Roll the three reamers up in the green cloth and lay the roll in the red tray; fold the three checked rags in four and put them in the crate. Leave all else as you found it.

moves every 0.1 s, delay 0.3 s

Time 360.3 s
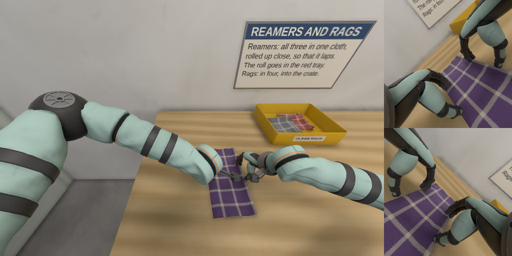C539 R545608324486599499485498599050t513508605i518570605m503571605e621567267 L518608324514599499487500401050t513492604i518429605m503429605e441533303 E500530

R499507500 L499508500
R499508499 L499508499
R499508499 L499507499
R499506499 L499505499
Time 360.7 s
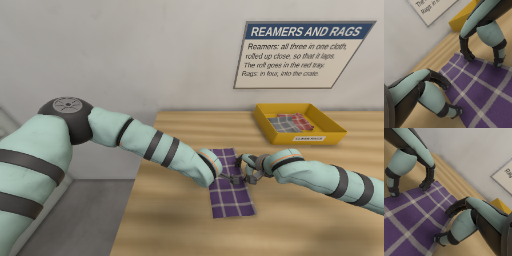C539 R545612325486599500485498599050t513508605i518570605m503571605e620570267 L518612324514599499487500401050t513492604i518429605m503429605e441536303 E500530

R500504499 L499504499
hold
L499501499500500501500
hold
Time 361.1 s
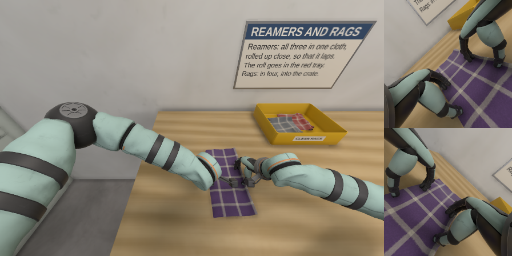C539 R545616325486599500485498599050t513508605i518570605m503571605e620573266 L518616324514599499487501401050t513492605i518429605m503429605e442539304 E500530

hold
Rt499506499i500495500m500495500 Lt500494500i500506501m500504501
hold
Rt499506500i500495500 Li500505500m500505501
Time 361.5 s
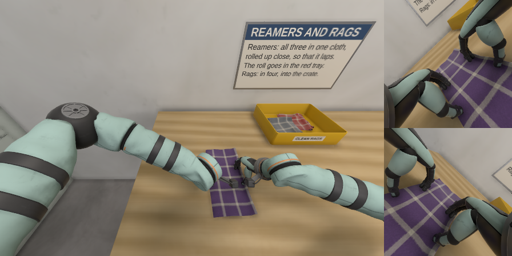C538 R545616325486599500485498599050t513508605i518570605m504571605e620573266 L519616325513599500487501401050t513492604i518429605m504429605e443540304 E500530

Rt500504500i500495500m500496500 Lt499495500i500505500m500505500
R499500499t500504500i500495500 Li500506500
Rt500504500i500495500m500496500 Lt500496500m499505500
Rt500504500i500496500m500496500 Lt500496500i500506500
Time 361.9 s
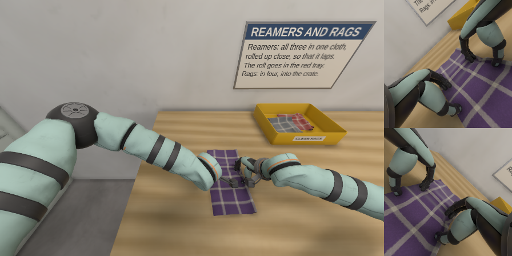C538 R545616325486599500485498599040t513513604i518565605m504567605e620573266 L518616325513599500487502401041t513487605i518435605m504432605e442539304 E500530

Rt500504500i500495500 Lt500496500i500506500m499504501
Rt500504500m499496501 Lt500495500i500506500m500504501
Rt500504500i500495500 Lt500495500i500507500m500504501
Rt500504500i500495500m499496500 Lt500495499i500507499m500505500
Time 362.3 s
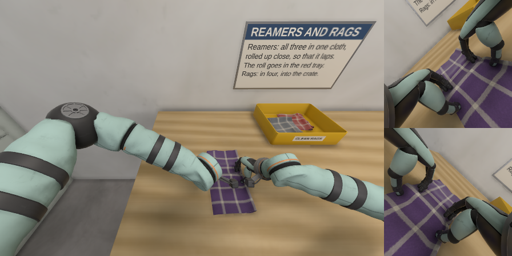C538 R545616325486599500485498599032t513516604i518560605m504563604e620573266 L519616324513599500487501401033t513484605i518442606m504436605e442539304 E500530

Rt500504500i500495500m500495500 Lt500495500i500508499m499505500
Rt500504500i500495500 Lt500495500i500508499m499505500
Rt500504500i500495500m500496500 Lm499504500
Rt500504500i500495500m499496500 Lt499495500i500506500m500504501
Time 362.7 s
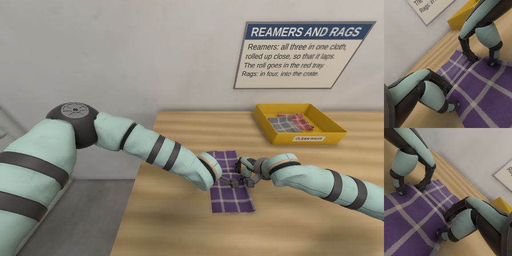C538 R545616325486599500485498599025t513520604i518555605m504560605e620573266 L519616325513599500487501401024t513480605i518447606m504440605e443539304 E500530

Rt500505500i500494500m499496500 Lt499495500i500506500m500504501
Rt500505500i500494500m499496501 Lt499494500i500507499m500504501
Rt500505500i500493500m500496501 Lt500493500i499507498m500505500
Rt500506499i500492498m500496500 L499502499t500492499m500505500
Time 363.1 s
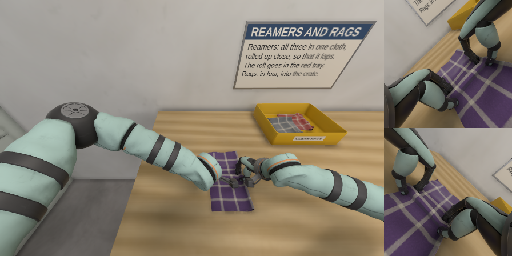C538 R545616325486599500485498599016t513524605i518549606m504555605e620573266 L519616324513599499487501401013t513475605i518454606m504446605e442539304 E500530

Rt500507499i500491497m500495500 Lt500495499i499503499m500501500
Rt500503500i499496499m500495500 Lt501484495i499510496m500504499
Rt501503499m500495500 Lt503474490i498517492m500507497
Rm500495500 Lt504468485i496521489m500509496
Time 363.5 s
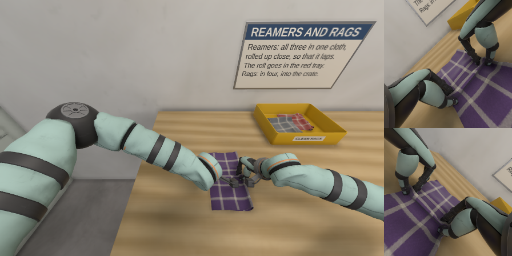C538 R545616325486599500485498599009t512525605i518543606m504551605e620573266 L519615325513599499487501401006t513473606i518458605m504450605e443539304 E500530

Rt501506499i500497499m500499500 Lm500508496
Rt501516496i499490496m500497498
Rt503526490i498484492m500494496 Lt504469485
Rt504531486i497480490m500492496
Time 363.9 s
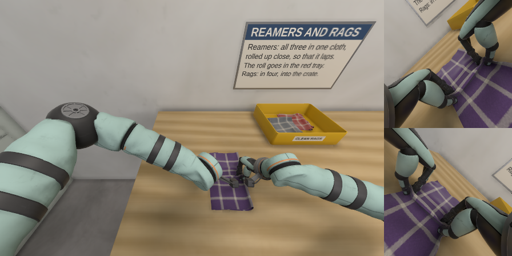C538 R545616326486599500485498599007t512525605i518542606m504547605e620573266 L519616324513599499487501401001t513471605i518459605m504454604e443539304 E500530

hold
hold
Rt504529486i497481489m501494497
Lt504469485
